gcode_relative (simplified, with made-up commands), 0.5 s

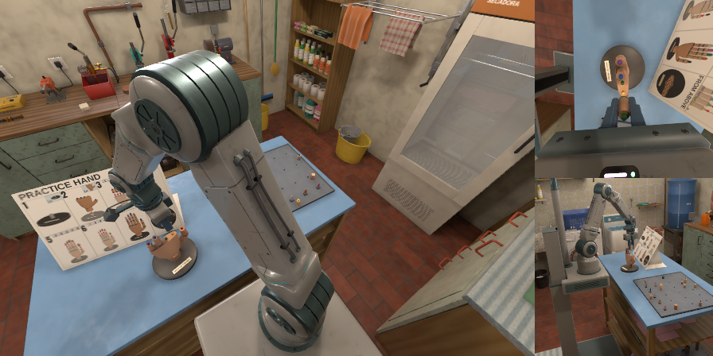R 440 207 196, 0 0 -100, 96 27 0, 18. Base. Camera -8 110 775, 58 -35 -74, -51 -86 0

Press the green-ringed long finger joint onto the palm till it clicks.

G91 G1 X-5.9 Y16.6 Z-0.3 A0.0 B0.0 C0.0 S0.0
